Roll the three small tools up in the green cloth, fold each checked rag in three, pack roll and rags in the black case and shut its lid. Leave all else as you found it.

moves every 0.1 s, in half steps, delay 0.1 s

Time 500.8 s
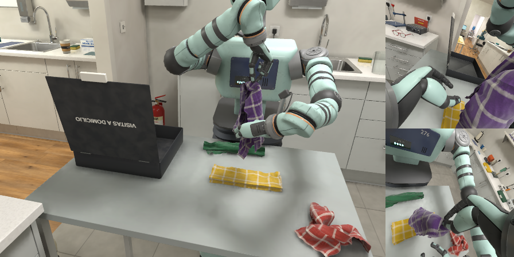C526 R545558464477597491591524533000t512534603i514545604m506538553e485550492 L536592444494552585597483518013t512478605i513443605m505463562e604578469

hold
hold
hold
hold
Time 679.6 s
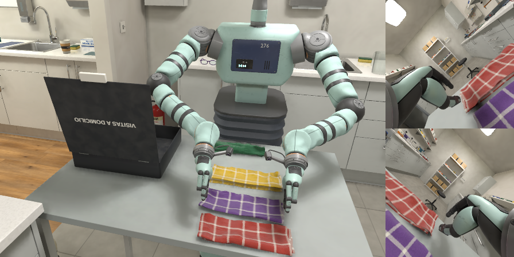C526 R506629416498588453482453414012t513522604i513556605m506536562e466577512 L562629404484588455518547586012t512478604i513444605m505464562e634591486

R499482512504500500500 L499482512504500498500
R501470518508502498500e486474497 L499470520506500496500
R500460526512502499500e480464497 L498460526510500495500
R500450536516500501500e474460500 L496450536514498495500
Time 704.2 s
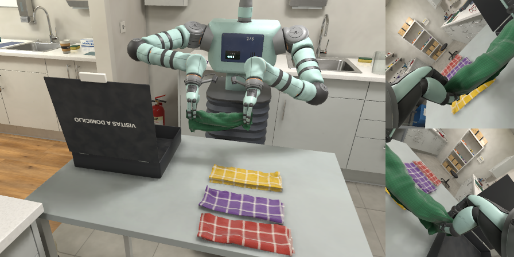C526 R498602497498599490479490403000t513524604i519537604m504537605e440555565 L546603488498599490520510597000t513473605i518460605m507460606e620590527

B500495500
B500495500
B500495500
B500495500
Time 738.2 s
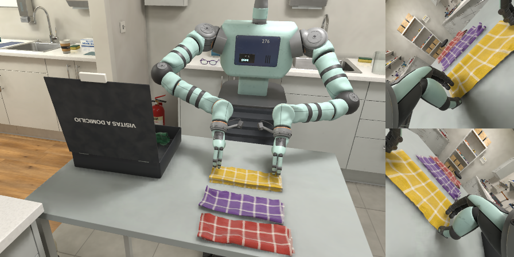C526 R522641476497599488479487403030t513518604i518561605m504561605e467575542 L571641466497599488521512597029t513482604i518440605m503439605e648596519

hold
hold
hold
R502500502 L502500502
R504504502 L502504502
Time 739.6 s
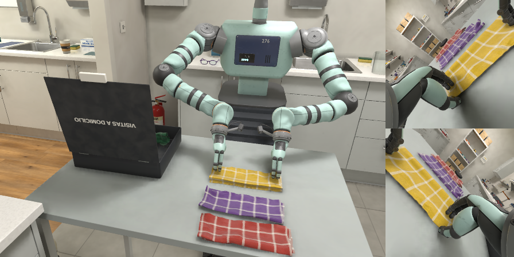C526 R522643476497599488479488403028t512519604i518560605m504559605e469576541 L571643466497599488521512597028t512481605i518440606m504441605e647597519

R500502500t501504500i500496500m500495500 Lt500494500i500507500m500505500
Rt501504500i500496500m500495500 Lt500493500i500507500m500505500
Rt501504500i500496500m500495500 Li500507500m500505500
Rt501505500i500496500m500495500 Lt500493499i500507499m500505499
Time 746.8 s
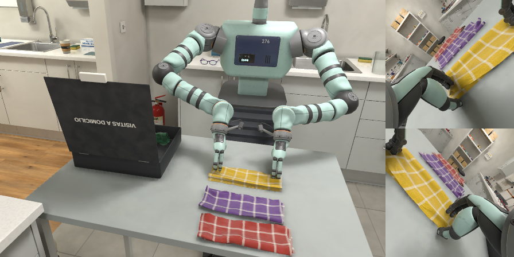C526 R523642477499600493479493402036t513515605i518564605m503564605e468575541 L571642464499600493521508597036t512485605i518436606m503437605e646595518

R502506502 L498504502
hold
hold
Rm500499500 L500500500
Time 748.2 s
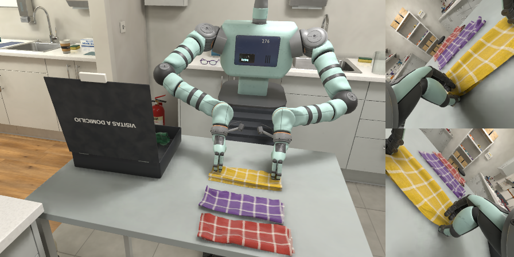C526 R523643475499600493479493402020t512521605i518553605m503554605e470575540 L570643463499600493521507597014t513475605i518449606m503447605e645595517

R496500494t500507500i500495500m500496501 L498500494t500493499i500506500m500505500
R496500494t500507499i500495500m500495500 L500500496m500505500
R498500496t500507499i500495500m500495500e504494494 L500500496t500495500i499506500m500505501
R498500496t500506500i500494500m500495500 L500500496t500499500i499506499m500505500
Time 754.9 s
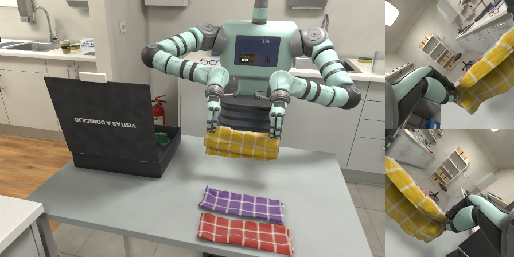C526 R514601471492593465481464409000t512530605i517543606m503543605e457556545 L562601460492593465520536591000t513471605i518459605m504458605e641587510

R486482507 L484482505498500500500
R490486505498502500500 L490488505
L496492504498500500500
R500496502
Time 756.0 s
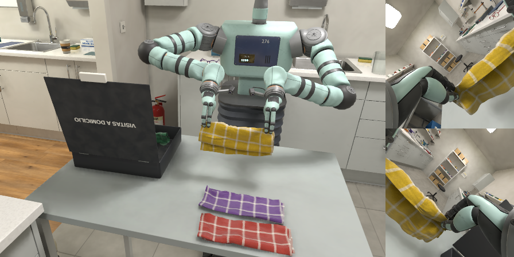C526 R510599471492593463480463409000t512530605i517543606m503543605e455554547 L559599461492593463520537591000t513471605i518459605m504458605e638587509

hold
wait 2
B500498500
B500491500
B500482500
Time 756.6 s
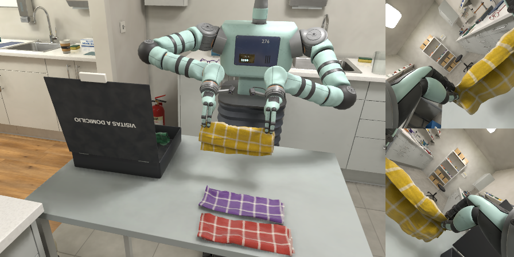C526 R510599472492593464480463409000t512530605i517543606m503543605e453554547 L558599461492593463520537591000t513471605i518459605m504458605e637587510

L492496506 B500472500
Le500494496 B500463500
B500455501
B500449501
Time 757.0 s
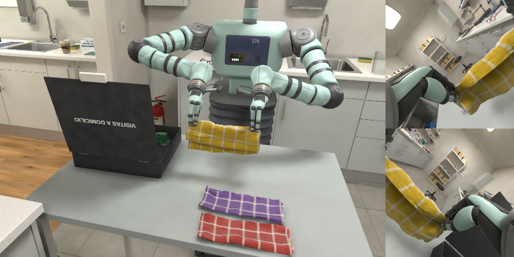C526 R494599475492593463480463409000t512530605i517543606m503543605e437554550 L542599464492593463520537591000t513471605i518459605m504458605e621586513

B500443500
B500438500
B500435500
B500434500
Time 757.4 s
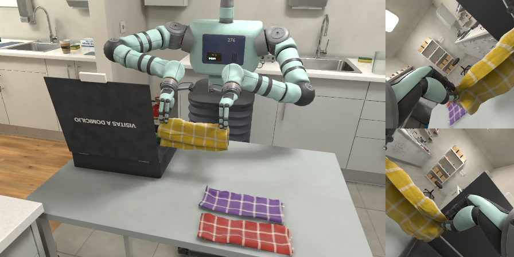C526 R468599480492593463480463409000t512530605i517543606m503543605e411554555 L516599469492593463520537591000t513471605i518459605m504458605e595586518

B500433501
B500434501
B500437500
B500441500
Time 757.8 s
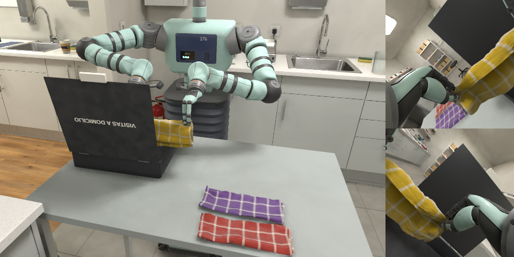C526 R438599486493593463480463409000t512530605i517543606m503543605e382554561 L486598476493593463520537591000t513471605i518459605m504458605e566586524

B500446501
B500453501
B500460500
B500468500
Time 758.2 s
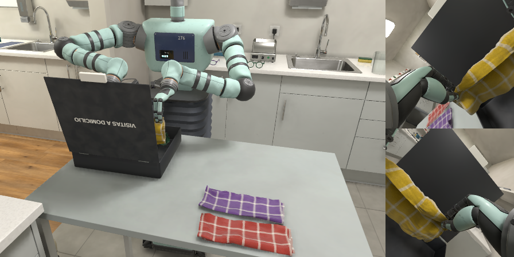C526 R417599490493593463480463409000t512530605i517543606m503543605e361554565 L465598480493593463520537591000t513471605i518459605m504458605e545586528

B500477500
B500487500
hold
hold
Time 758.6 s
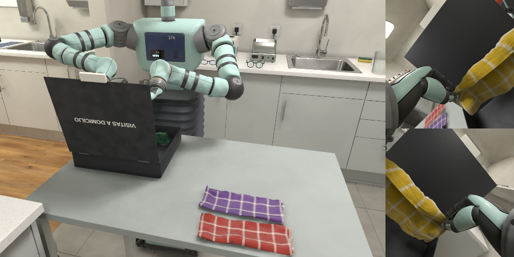C526 R410599492493593463480463409000t512530605i517543606m503543605e355554566 L458598481493593463520537591000t513471605i518459605m504458605e539586530

hold
hold
hold
hold
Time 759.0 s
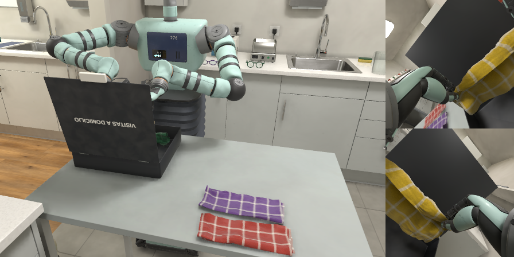C526 R411599491492593463481463409000t512530605i517543606m503543605e355554566 L459599481493593463519537591000t513471605i518459605m504458605e539586530

hold
hold
hold
R502500500498500500500 L502500500498500500500
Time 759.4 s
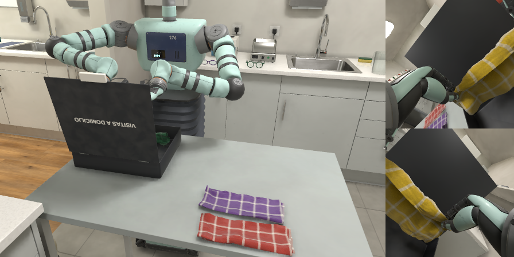C526 R411599491493593463480463409000t512530605i517543606m503543605e355554566 L459599481493593463519537591000t513471605i518459605m504458605e539586530

R500504496496500502500 L500504496496500502500
R496508494496500502500 L496508492496500502500
R497512490494500502500 L497512490494500502500
R497516486492500502500 L497516488492500502500
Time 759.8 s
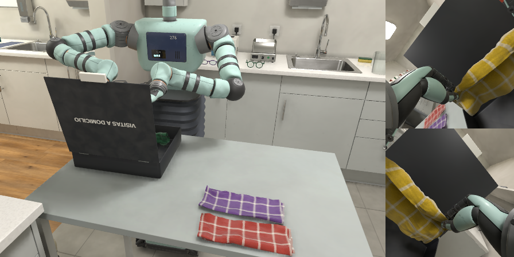C526 R410601489492591460481459411000t512530605i517543606m503543605e355556566 L458601479492591460519541589000t513471605i518459605m504458605e539587530

R495518486490500501500 L497520484490500503500
R495518484490500503500 L495522484490500503500
R495520484490500503500 L495520484490502503500
R495520486490500501500 L495520484490502503500
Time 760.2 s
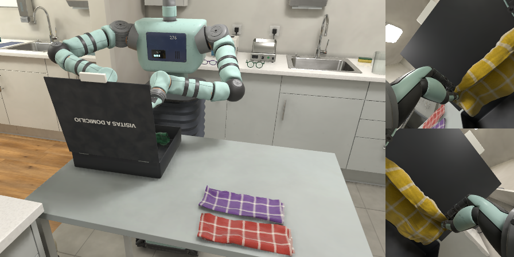C526 R409606485490588454482453414000t512530605i517543606m503543605e356561566 L457606474490588453519548586000t513471605i518459605m504458605e539588531

R495520484490500501500 L497520484490500501500
R495522486490500503500 L497522486492500502500
R497522488e510514495 L497524488494500502500
R498524492496500500500e510512495 L498526492
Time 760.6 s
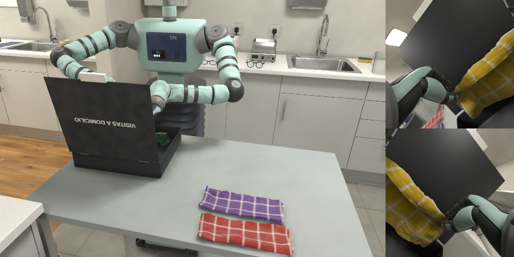C526 R407611481489585448482447417000t512530605i517543606m503543605e358565566 L456612470489585448518553583000t513471605i518459605m504458605e538589531

R498526494e510516495 L500526494498500502500
R500528496498500500500e510518497 L500526496e496502500
R500526498 L500526498
R500522502502500500500 L502522502502500500500
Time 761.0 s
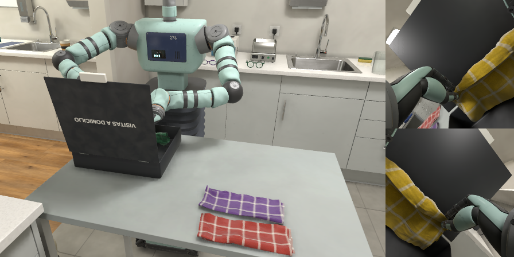C526 R407618479489584447482446418000t512530605i517543606m503543605e360569565 L456618469488584447518554582000t513471605i518459605m504458605e537590532

R503522510506500500500 L501522510506500498500
R505516520508500498500 L505516518508500498500
R506510526510500497500 L507510524510500499500
R506506528510500497500 L508506529510500497500
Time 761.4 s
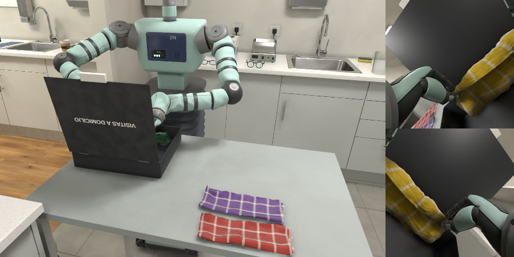C526 R408623483490587452482451415000t512530605i517543606m503543605e360570566 L456623472489587452518549585000t513471605i518459605m504458605e538592533

R508506529512500499500e496494502 L508506531510500497500
R506508526512500499500e498492498 L506508528512500497500
R506510526512500497500 L506512526514500497500e504500500
R506512526512500497500 L507514524512500497500
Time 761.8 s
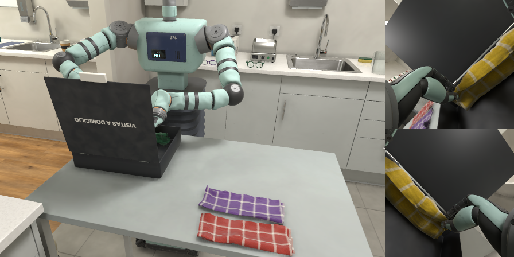C526 R409625489492591460481459411000t512530605i517543606m503543605e359569567 L458626479491592461519540590000t513471605i518459605m504458605e539593535

R507514524514500497500 L505514524512500497500
R505516522514500497500 L505516522514500497500
R505518520514500497500 L505518520516500497500
R505522518516500497500 L505520518516500497500
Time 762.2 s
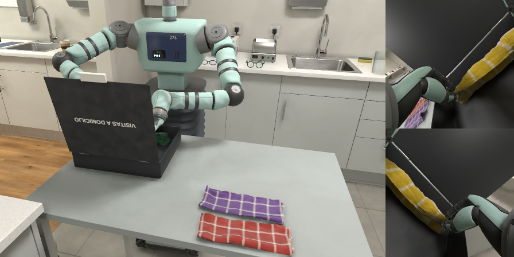C526 R410630494494595470480470407000t512530605i517543606m503543605e358570567 L459630484494595471520530593000t513471605i518459605m504458605e539595536

R505524514518500497500 L505522514516500497500
R503524512516500497500 L503524512516500497500
R501524510514500497500 L503524510516500497500
R502520508514500497500 L502520508514500497500
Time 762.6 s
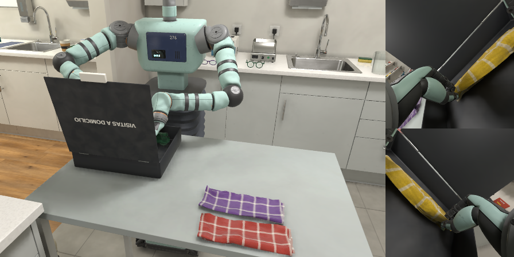C526 R411636497496598482479482404000t512530605i517543606m503543605e359570567 L459636487496599483521517596000t513471605i518459605m504458605e539596537

R502516506512500499500 L502518504510500497500
R502512504508500498500e507496490 L502512502508500498500e496494494
R502508502504500498500 L502508502
R502502500502500500500 L502504502502500500500
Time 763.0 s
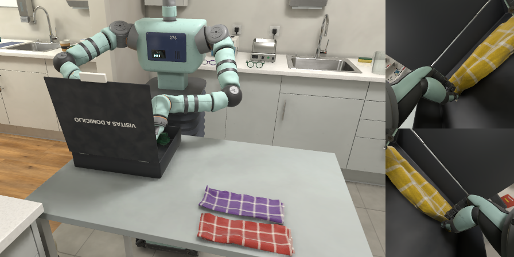C526 R411640498498599489479489403000t512530605i517543606m503543605e360570566 L459640487497599489521511597000t513470605i518459605m504458605e538596536

hold
hold
R500500502502500500500 L500502502502500500500
R500504502504500498500 L500506502504500498500
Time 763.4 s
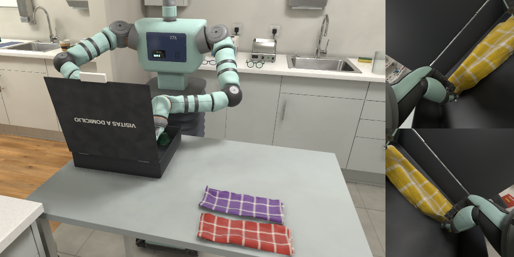C526 R411640498497599490479490403000t512530605i517543606m503543605e360570565 L459640487497600490521510597000t513470605i518459605m504458605e537595536

R500506500504500498500 L500506502504500498500
R500504500504500498500 L502506502504500500500
L502506502
hold
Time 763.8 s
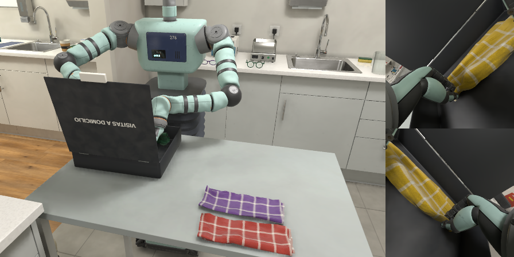C526 R411641498499600493479493402000t512530605i517543606m503543605e361570565 L459641487498600493521507598000t513470605i518458605m504458605e537595536

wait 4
R500502500i500491496 Lt501483494m500504498
Rt501508497i500498499m500502500 L502504504t501491497i500502499m500498500
R500500498t500495499i501511500m500513500 Lt500505499i500488501m500487500
R500500496t500486500i500519501m500517500 Lt500513500i500482501m500480501
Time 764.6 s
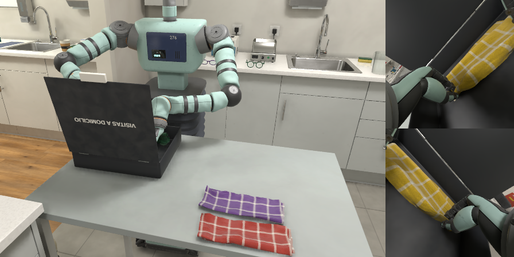C526 R411641498499600493479493402003t513531604i518545606m503546605e361570565 L459641488498600493521507598002t513470604i518455606m503454605e537596536

Rt500484500i500519499m501516500 L502500504t500516500i499480499m500483500
R500498498t500489500i500516499m501514500 Lt500511500i499483498m500485500
R500498498m501511500 L504498504m500490499
R500498498t500496500i500501500 Lt500503500i500499500
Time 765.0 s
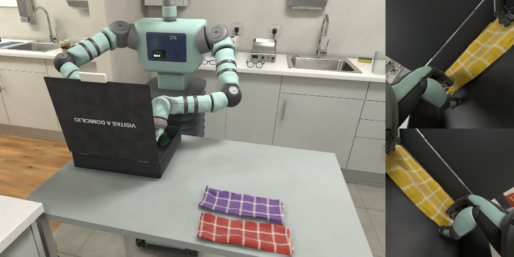C526 R411642496499600493479493402036t513517604i518566605m504565605e361570564 L460642488498600493521507598036t513483604i517434604m503435605e537596536

Ri500497500 L502498504t500503500m500499500
R500498500m500500501 Li501503501m500504501
R500498500m499496500
Rm499495500
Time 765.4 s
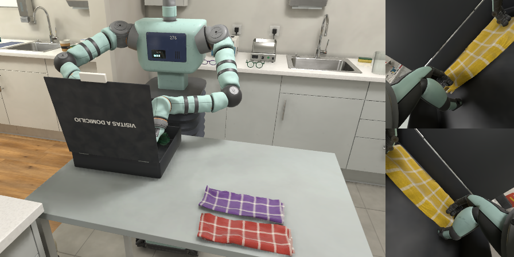C526 R411642496499600493479493402038t513515604i518563605m504567605e361570564 L460642488498600493521507598036t513485604i518437605m503436605e537596536

R502496502m499495500 L502496502m500502500
R502492502t500500501 L502492502t500501500
R500488500t500501500 L500488502t500499500
R500486502 L500486502
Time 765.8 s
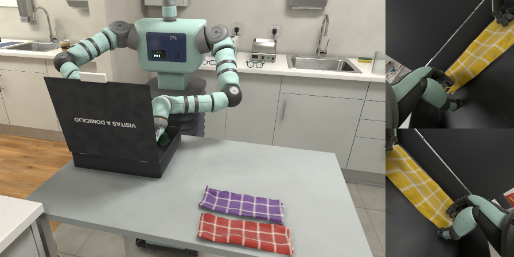C526 R411641496499600493479493402036t513514605i518563605m503562605e361569564 L460641488498600493521507598036t513486604i518437605m503437605e538596536

R502480502m500501500 L502480502
R502474502t500501500 L502476502t500499500
R502470502 L500470502
R500464500 L500462502
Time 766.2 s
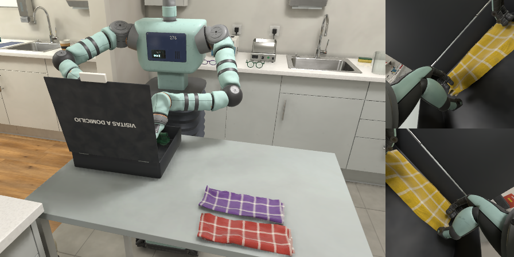C526 R411636496499600493479493402035t513516604i518563605m503563605e360567564 L460636489498600493521507597035t513484604i518437605m503438605e538595535

R500456502 L502456502e501482488
R502456502 L502456502
R502472502 L502472500
L502490502
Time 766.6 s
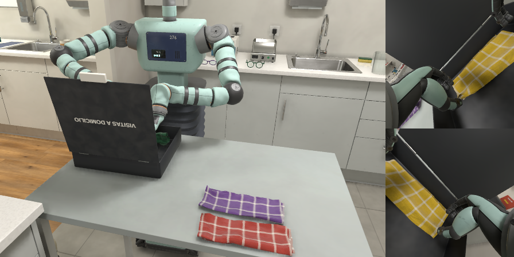C526 R411628496499600493479493402034t513516605i518563605m503563605e358563564 L460628489498600493521507597034t513484604i518437605m503438605e538592534

hold
hold
R504488504 L504490502
R506478508498500502500 L506480506
R509470515e496482498 L508470508498500500500
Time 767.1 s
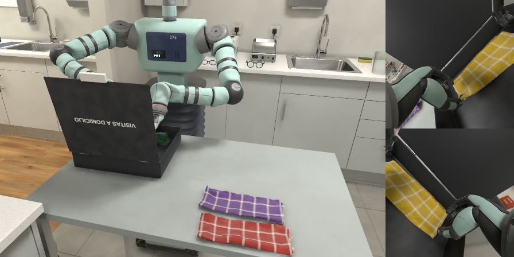C526 R411627496498600493479493402034t513516605i518563605m503563605e358562564 L460627489498600493521507598034t513484604i518437605m503438605e539592533

R511464517496500502500e496478498 L511462511496500500500
R517456519494500502500 L517456513494500502500
R523452521494500502500 L523454513494500502500
R527460520494500502500 L527460512492500502500
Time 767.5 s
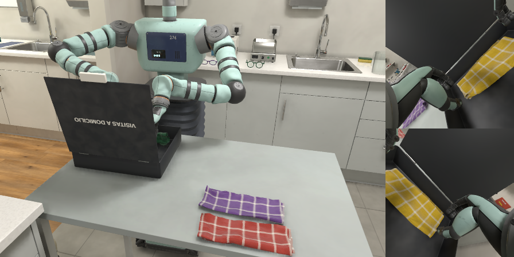C526 R414619500497599489479489403034t513516605i518563605m503563605e357557564 L463619491497599489521511597034t513484604i518437605m503438605e542590533

R527470516492500502500 L527470510492500502500
R523478511492500502500 L524478505494500502500
R517484509 L518484505494500500500
R510492507498500500500
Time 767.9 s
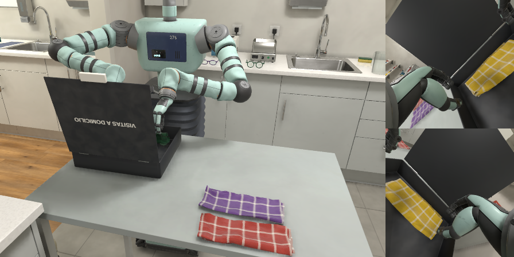C526 R419613502496599483479483404034t513516605i518563605m503563605e359557563 L468613492496599484521517596034t513484604i518437605m503438605e548590534

L502496502
R500498502
hold
hold
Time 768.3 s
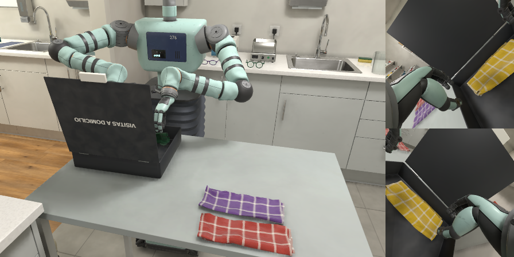C526 R420612503496598483479483404034t513516605i518563605m503563605e359557563 L469612492496599483521517596034t513484604i518437605m503438605e548590534

B501505500
B503513500
L506498500500500502500 B504522500
B506530500
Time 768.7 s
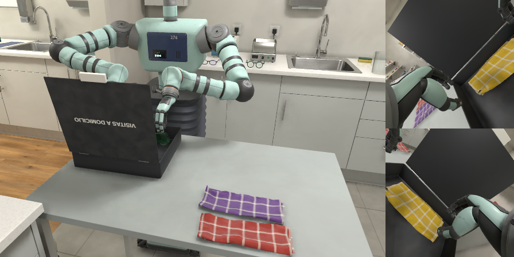C526 R423612501497598483479483404034t513516605i518563605m503563605e364557560 L473612491497598483521517596034t513484604i518437605m503438605e553590532

B508538500
B509546499
B510552499
B512557500
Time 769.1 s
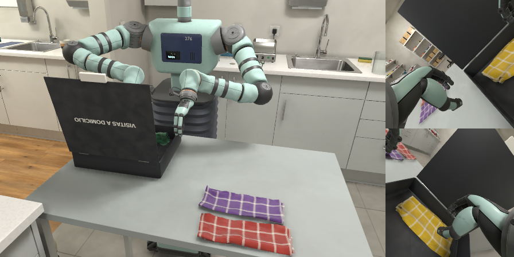C526 R443612493496598483479483404034t513516605i518563605m503563605e383557553 L492612482496598483521517596034t513484604i518437605m503438605e572590525

B512561500
B512564500
B513565500
B514566499
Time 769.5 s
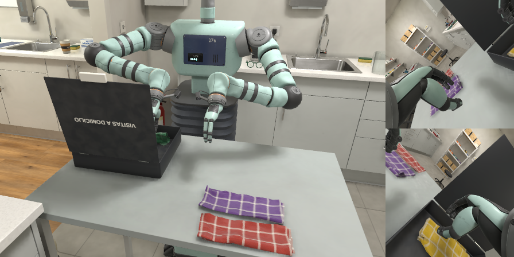C526 R470612482496598483479483404034t513516605i518563605m503563605e409557542 L519612471496598483521517596034t513484604i518437605m503438605e598590513

B513565499
B512563500
B512560500
B511555500
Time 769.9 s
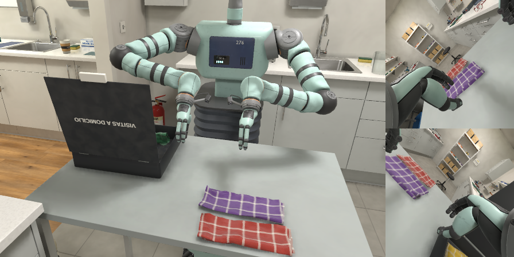C526 R497612471496598483479483404034t513516605i518563605m503563605e436557531 L546612460496598483521517596034t513484604i518437605m503438605e625590502

B510549500
B509542500
B507535499
B505527499
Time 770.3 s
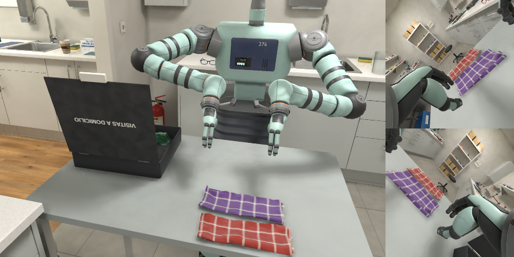C526 R515612463496598483479483404034t513516605i518563605m503563605e454557524 L564613452496598483521517596034t513484604i518437605m503438605e643590494

B504519500
B502510500
hold
hold
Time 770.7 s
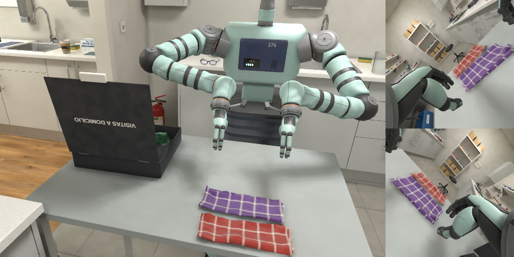C526 R520612461496598483479483404034t513516605i518563605m503563605e459557522 L569612450496598483521517596034t513484604i518437605m503438605e648590492

hold
hold
hold
hold
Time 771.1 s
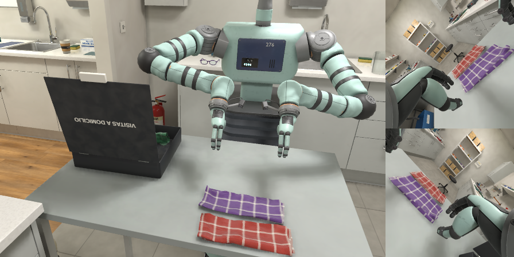C526 R519612461496598483479483404034t513516605i518563605m503563605e459557521 L568612450496598483521517596034t513484604i518437605m503438605e648590492

hold
hold
hold
R498502498t500497500i500502500m501502500 L498502496
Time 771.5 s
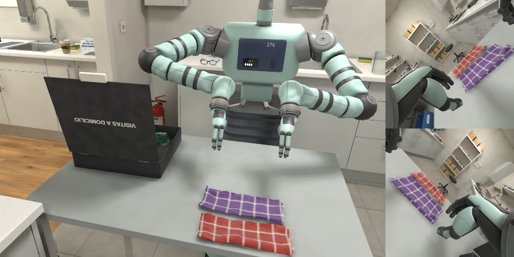C526 R519612461496598483479483404034t513516605i518563605m503563605e459557521 L569612450496598483521517596034t513484604i518437605m503438605e648590492

R499508490 L497508490
R497514484502500500500m500502500 L495514484502500500500
R495520480t500499500 L495520478
R494528474502500498500 L492526469502500498500
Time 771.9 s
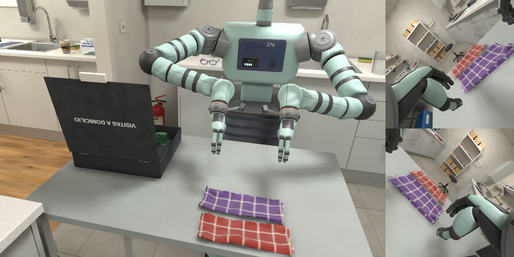C526 R518616458496599484479484404039t513514605i518565605m503565605e460559521 L567616446496599484521516596034t513484604i518437605m503438605e646590492

R492532467504500498500 L490530465504500498500
R492532465 L490532463504500500500
R492532467502500500500 L490534463502500500500
R492532467504500498500 L490534463502500500500
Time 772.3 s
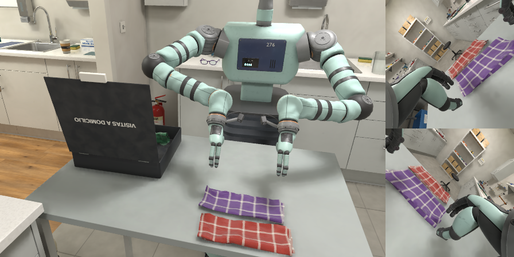C526 R516624450497599487479487403039t513514605i518565605m503565605e463563519 L565624438497599487521513597034t513484604i518437605m503438605e642589490

R492532467 L490532465504498500500
R494536472502500500500 L492534469504498498500
R495538476504498500500e523514487 L494538474504500498500
R495536484504500498500e519512489 L495536480
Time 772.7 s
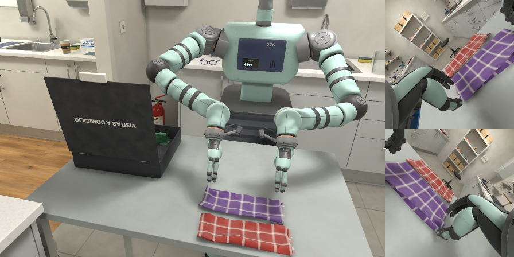C526 R515633443498600491479491403039t513514605i518565605m503565605e467566517 L563633430499600491521509597034t513484604i518437605m503438605e637589489

R497530490502500498500 L497530488502500500500
R500522496502500500500 L498522494504500500500
R500514498502500500500 L500514498
R500506500 L502506500
